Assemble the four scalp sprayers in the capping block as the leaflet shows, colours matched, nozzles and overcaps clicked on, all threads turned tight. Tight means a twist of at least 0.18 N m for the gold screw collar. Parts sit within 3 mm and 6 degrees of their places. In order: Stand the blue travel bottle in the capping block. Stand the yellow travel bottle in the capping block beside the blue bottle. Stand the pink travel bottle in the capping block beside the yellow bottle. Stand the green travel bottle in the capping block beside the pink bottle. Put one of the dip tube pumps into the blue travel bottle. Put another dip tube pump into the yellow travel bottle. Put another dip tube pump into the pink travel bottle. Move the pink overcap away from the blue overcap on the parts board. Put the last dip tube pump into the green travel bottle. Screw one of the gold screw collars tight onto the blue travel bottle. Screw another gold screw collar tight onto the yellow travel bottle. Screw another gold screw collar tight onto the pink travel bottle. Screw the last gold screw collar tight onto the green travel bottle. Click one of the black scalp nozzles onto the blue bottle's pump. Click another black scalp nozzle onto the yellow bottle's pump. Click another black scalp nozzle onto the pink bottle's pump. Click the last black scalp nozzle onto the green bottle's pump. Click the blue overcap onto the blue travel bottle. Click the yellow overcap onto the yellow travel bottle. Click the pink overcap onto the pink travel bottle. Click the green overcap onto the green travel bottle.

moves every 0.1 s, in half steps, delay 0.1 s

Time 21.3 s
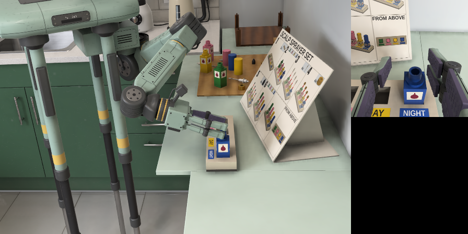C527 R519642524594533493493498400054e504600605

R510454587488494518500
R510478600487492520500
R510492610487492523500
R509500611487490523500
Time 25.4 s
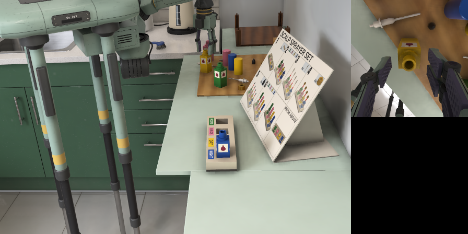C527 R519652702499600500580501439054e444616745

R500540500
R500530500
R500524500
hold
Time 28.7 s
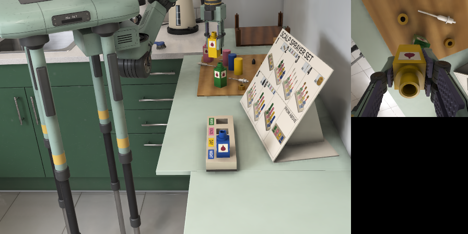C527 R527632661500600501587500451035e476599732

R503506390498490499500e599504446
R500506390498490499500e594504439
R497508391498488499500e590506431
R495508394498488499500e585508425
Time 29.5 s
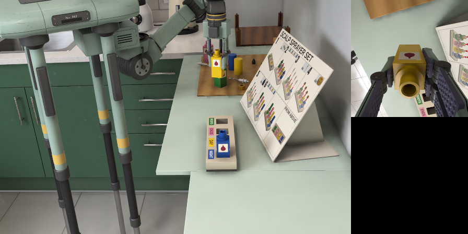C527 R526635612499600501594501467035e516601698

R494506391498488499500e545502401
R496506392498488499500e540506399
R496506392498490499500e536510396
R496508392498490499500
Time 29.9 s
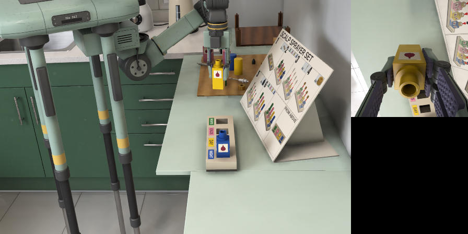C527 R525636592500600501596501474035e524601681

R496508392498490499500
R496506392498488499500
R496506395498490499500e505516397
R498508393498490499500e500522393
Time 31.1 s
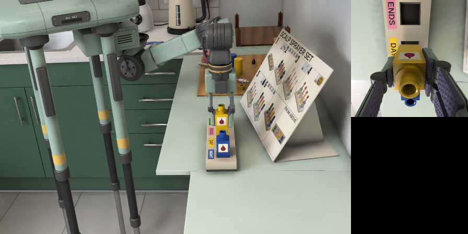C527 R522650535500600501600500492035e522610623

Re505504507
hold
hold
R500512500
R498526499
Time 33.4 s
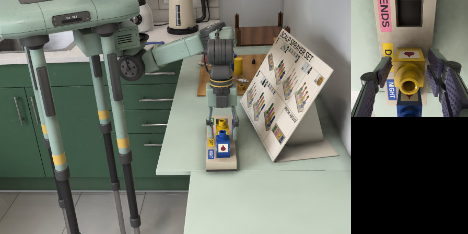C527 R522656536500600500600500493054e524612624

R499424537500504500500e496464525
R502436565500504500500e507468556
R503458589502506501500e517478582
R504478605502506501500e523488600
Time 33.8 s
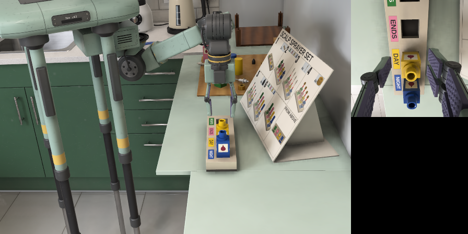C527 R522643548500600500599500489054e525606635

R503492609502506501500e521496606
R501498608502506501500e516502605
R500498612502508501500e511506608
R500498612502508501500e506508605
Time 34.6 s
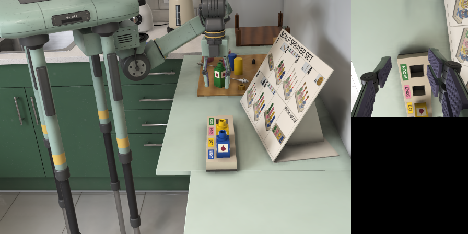C527 R523641593501600499598499480054e528609679

R502498614503506502500e476522601
R501498611502506501500e457504606
R501498608502506501500e445498605
R500498610502508501500e434494603
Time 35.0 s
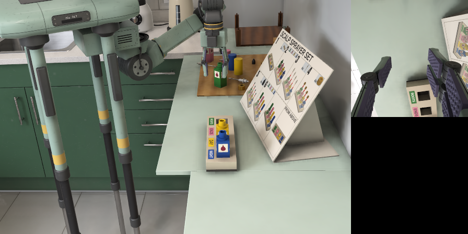C527 R523640614501600499597499476054e523611696

R501498611502508501500e430502598
R503496609502506501500e421500593
R501498611502506501500e409496589
R501498611502508501500e403496581
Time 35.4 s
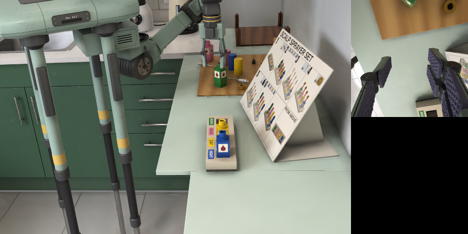C527 R524640637501600499596499471054e508611717

R500496612502508501500e398498575
R501496611502506501500e398498562
R501498608502506501500e398498552
R501498608502506501500e398498542
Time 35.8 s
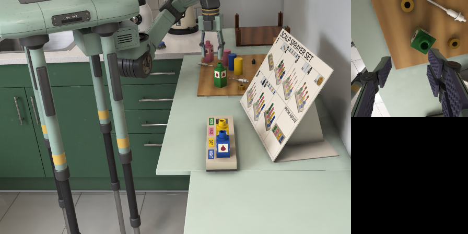C527 R524639660500600499594500466054e487611733

R501496611501506498500e396496535
R503496609501506498500e403496525
R501496611502508501500e408492516
R501498608502508501500e424500512
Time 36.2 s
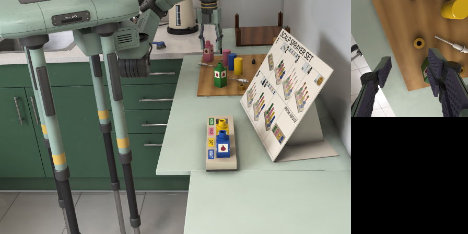C527 R524638683500600499592500462054e466611741

R501496611503506500500e427496506
R501498611501506498500e438500504
R501498611501506498500e441490497
R503498609501506498500e457498499
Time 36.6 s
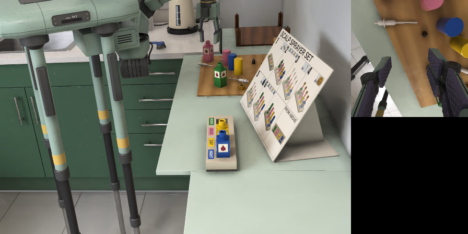C527 R524638706500600499590500457054e450611743

R502498607503506500500e465494495
R504502605502508501500e471492495
R503508597e483502499
R501524567501504498500e488516506
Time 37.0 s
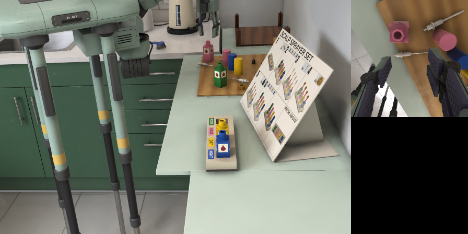C527 R524638731500600499588500452054e441610742

R502538532
R504528508503502500500
R502512501
hold
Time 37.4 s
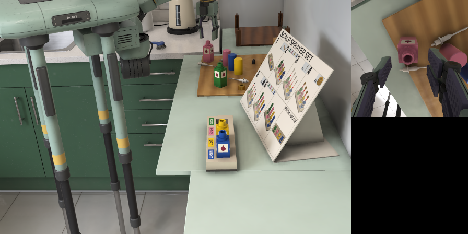C527 R525643735500600500587500451054e440614743

hold
R498518499
R497538500
R496556502e487526507
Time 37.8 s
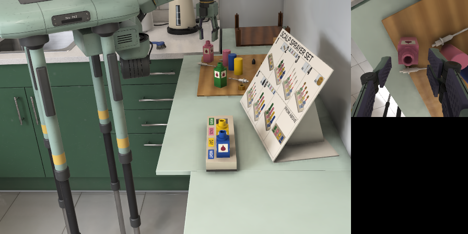C527 R524647735500600500587500451054e439616744

R499560502e482508501
R500552500e481492495
R500538500e487494497
R500530500e492504501
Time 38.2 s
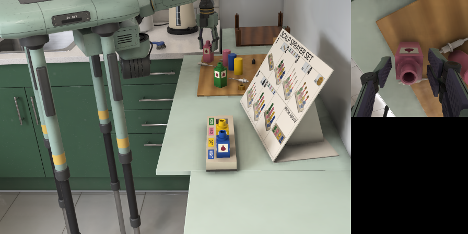C527 R524658735500600500587500451054e436616744

R500524500
hold
R500504500
hold
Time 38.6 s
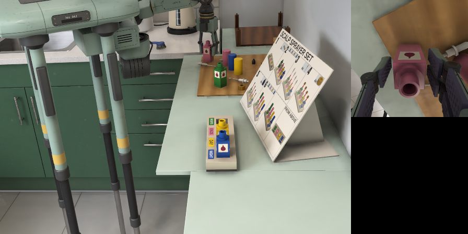C527 R524661735500600500587500451054e436618744

R500500500500498500460
R500500500500498500460
R500500500500500500460
R500500500500500500460
R500500500500500500460
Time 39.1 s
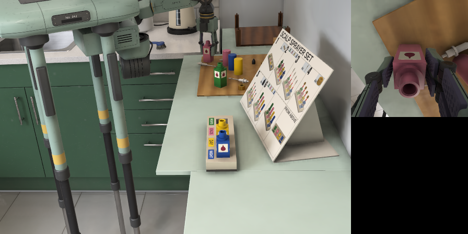C527 R524661735500600500588500452038e436618744

R500500500500500500490
R500500500500500500490
R500500500500500500490
hold
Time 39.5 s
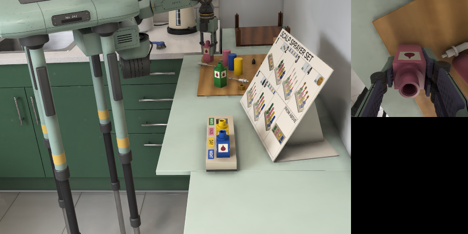C527 R524661735500600500588500452035e436618744

hold
hold
hold
R500472500
R500442500e505472491
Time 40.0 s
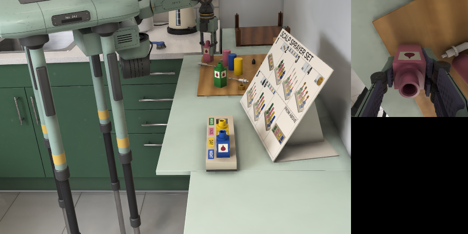C527 R524659735500600500588500452035e436617744

R500420497e508460486
R501412493e512456484
R500406484e515454481
R500406474500498500500e516452480
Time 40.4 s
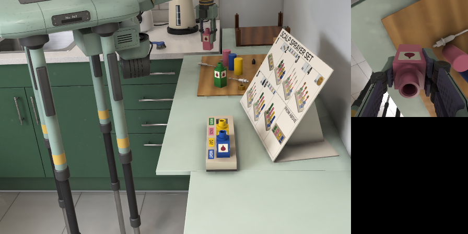C527 R524644734500600500588500452035e437611742

R500414454e521462483
R501426437499496502500e527472488
R499444420499494502500e529478490
R500460406500492500500e532484492
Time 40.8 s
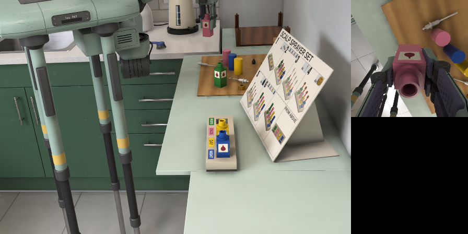C527 R524626721500600500589500454035e443602738

R500482398500494500500e535494497
R499498395499494502500
R500508390499492502500
R500514388497492500500
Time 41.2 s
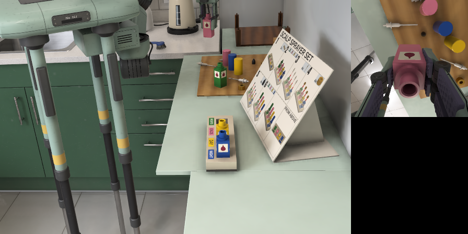C527 R524624700500600501591501459035e450599736

R500518388498492499500e546490490
R500518390497492500500e565502495
R501518389497492500500e577506492
R501518389497492500500e591512488
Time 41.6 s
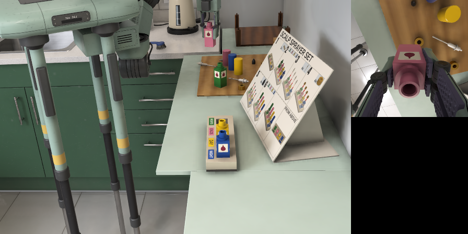C527 R524627679500600500593500464035e458597735

R500518388500494500500e603516482
R500516390500494500500e604510472
R501518389497492500500e599504461
R500518390497492500500e601508453
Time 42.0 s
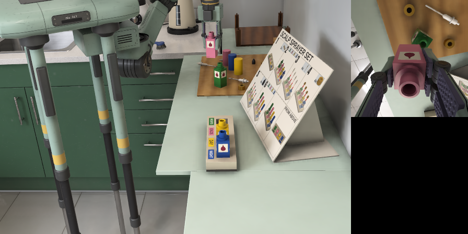C527 R524631653500600501595500469035e483599728

R500516390498492499500e608516440
R501516389498492499500e607516429
R501516389498492499500e592506422
R500516390498494499500e580502418
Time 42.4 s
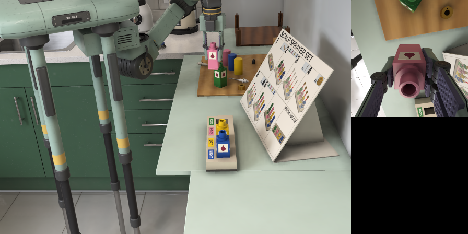C527 R524634633500600501597500474035e500601718

R499518389497494500500e576506410
R501518389497492500500e577518403
R502516392498492499500e561508400
R500516390498492499500e554510397
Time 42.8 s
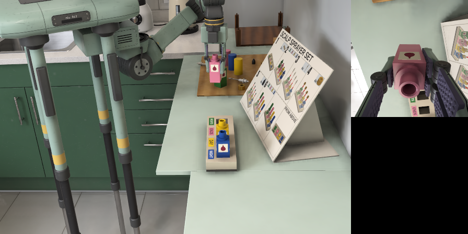C527 R524638610500600500598500479035e516602699

R500516390498492499500e548514395
R501518389498492499500e535508395
R503516390498494499500
R502514392498494499500e523518393
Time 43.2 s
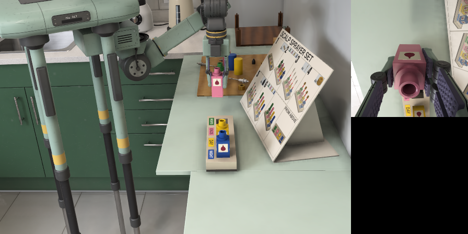C527 R523642584500600501599500485035e527603671

R502516392498492499500
R503520390498492499500
R502520394498492499500
R502524404498494499500
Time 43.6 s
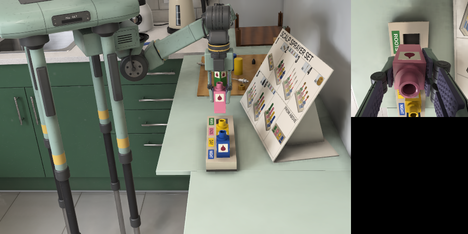C527 R523645561500600501600501491035e529607648

R503536436e497514446
R502542468496498499500e502512481
R503530492e506510502
hold
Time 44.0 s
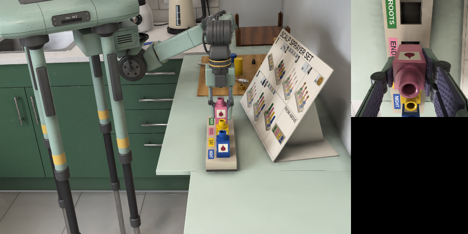C527 R523652552500600500600500493035e528609640

R504500501500500500500
R502498501
R502500501
R502512501
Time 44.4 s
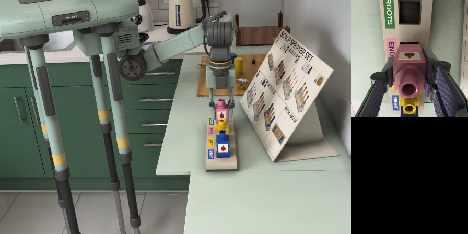C527 R523652552500600500600500493035e529610641

R502524501
R502532501
R500534500
R500528500
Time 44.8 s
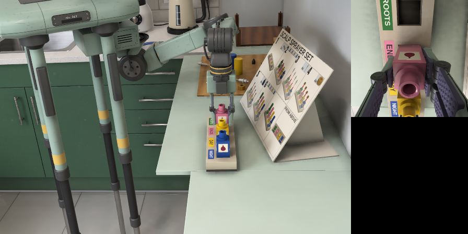C527 R524658552500600500600500493035e530612641

R500518500
R500508500
hold
R500500500
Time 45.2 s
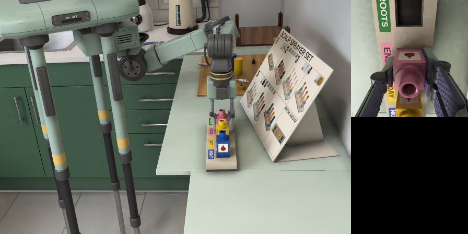C527 R524661552500600500600500493035e531614641

hold
R500500500500500500519
hold
hold
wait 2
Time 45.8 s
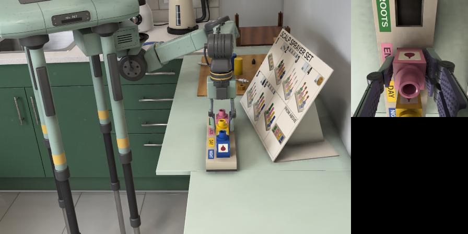C527 R524661552500600500600500493050e531614641

hold
hold
hold
R500474500
R500446503e488472498
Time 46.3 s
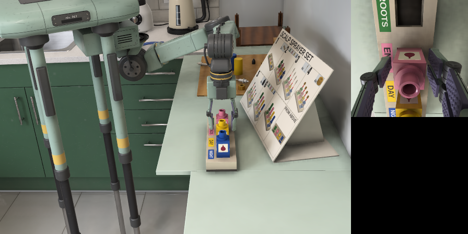C527 R524661552500600500600500493054e531614641

R501424518500496500500e485460509
R503422538500492500500e488460528
R505434565500486500500e492464555
R506458586502482501500e498476577
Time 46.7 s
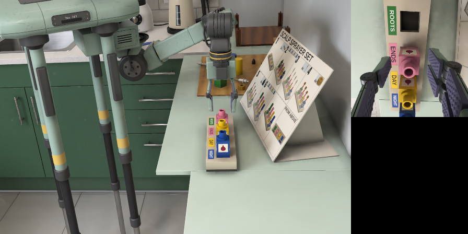C527 R524644560500600500600500498054e528606647

R509476601502478501500e500486597
R508490609502478501500e496492604
R509496611502476501500e491496611
R509496611502476501500e486500608
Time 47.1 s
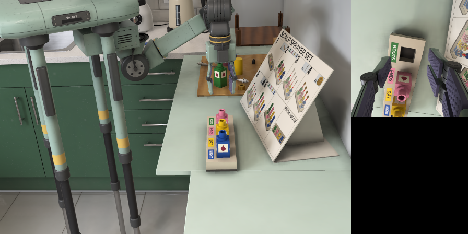C527 R526641581500600500599500514054e527603669

R509494611502476501500e480504606
R509496611502478501500e474506604
R507496610502478501500
R507496610502476501500
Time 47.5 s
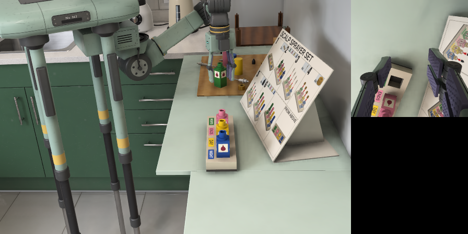C527 R527640604500600499595500530054e522604691

R509496611502476501500
R509496611502476501500e451516594
R508496609502478501500e446516587
R509494611503476500500
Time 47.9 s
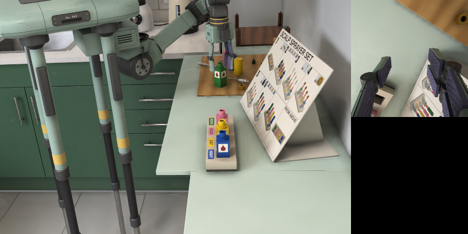C527 R529639624500600499590500544054e515607706

R509494611502476501500e437518580
R508496609502478501500e418498575
R507500607502478501500e414498570
R505506596502480501500e428510555
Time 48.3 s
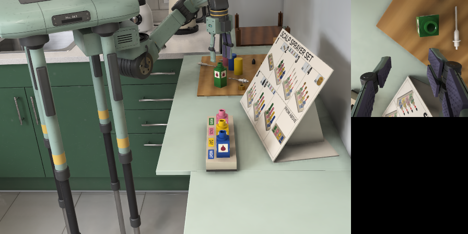C527 R531638650500600500580500560054e496610727

R505522565500486500500e443508539
R504536531e460496522
R501528508503498500500e478490508
hold
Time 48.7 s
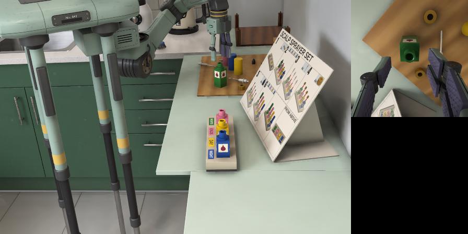C527 R531643659500600500576500565054e487611733

hold
hold
R501518498500498500500
R501540498
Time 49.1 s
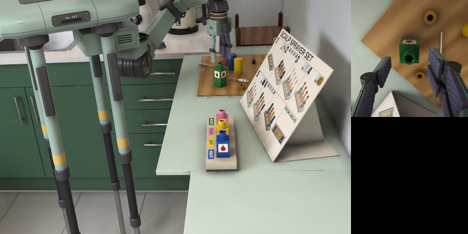C527 R531643659500600500576500565054e487610733

R500556500500498500500
R498560499
R498554499e497520510
R500542500
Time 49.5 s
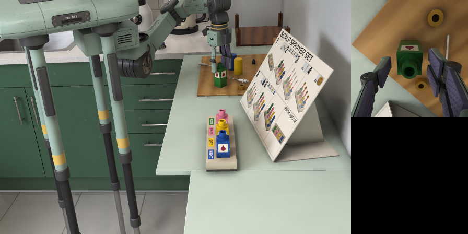C527 R531656659500600500575500566054e488616735

R500530500
R500524500
R500514500
hold
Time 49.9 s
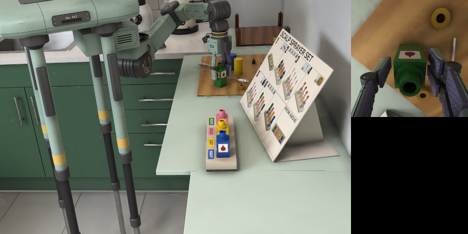C527 R531661659500600500575500566054e488618736

hold
R500498500500500500460
R500500500500500500460
R500500500500500500460
R500500500500500500460
